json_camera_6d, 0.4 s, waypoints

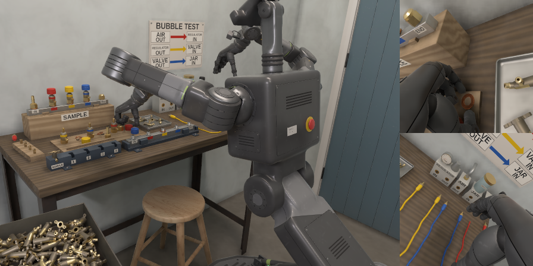R 111 -264 1439, -6 94 34, -69 -29 67, 96, tips 15 -12 123, 21 106 124, 4 106 125, -13 107 122, -28 104 102. L -307 -25 1385, -5 94 35, 96 15 -24, 18, tips 17 -24 107, 17 -69 108, 6 -43 74, -10 -40 66, -21 -39 60. Base. Camera 479, 6 -94 -35
{"right": {"position": [0.111, -0.264, 1.439], "rotation": [-0.726, 0.196, -0.659, -0.685, -0.287, 0.669], "gripper": 0.096, "thumb": [0.015, -0.012, 0.123], "index": [0.021, 0.106, 0.124], "middle": [0.004, 0.106, 0.125], "ring": [-0.013, 0.107, 0.122], "little": [-0.028, 0.104, 0.102]}, "left": {"position": [-0.307, -0.025, 1.385], "rotation": [0.280, -0.321, 0.905, 0.959, 0.146, -0.244], "gripper": 0.018, "thumb": [0.017, -0.024, 0.107], "index": [0.017, -0.069, 0.108], "middle": [0.006, -0.043, 0.074], "ring": [-0.010, -0.040, 0.066], "little": [-0.021, -0.039, 0.060]}, "base": [0.000, 0.000, 0.000]}

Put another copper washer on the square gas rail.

{"right": {"position": [0.111, -0.264, 1.439], "rotation": [-0.726, 0.197, -0.659, -0.685, -0.289, 0.669], "gripper": 0.096, "thumb": [0.015, -0.012, 0.123], "index": [0.021, 0.106, 0.124], "middle": [0.004, 0.106, 0.125], "ring": [-0.013, 0.107, 0.122], "little": [-0.028, 0.104, 0.102]}, "left": {"position": [-0.308, -0.023, 1.386], "rotation": [0.280, -0.321, 0.905, 0.959, 0.147, -0.244], "gripper": 0.014, "thumb": [0.018, -0.029, 0.107], "index": [0.018, -0.064, 0.108], "middle": [0.006, -0.043, 0.074], "ring": [-0.010, -0.040, 0.066], "little": [-0.022, -0.039, 0.060]}, "base": [0.000, 0.000, 0.000]}
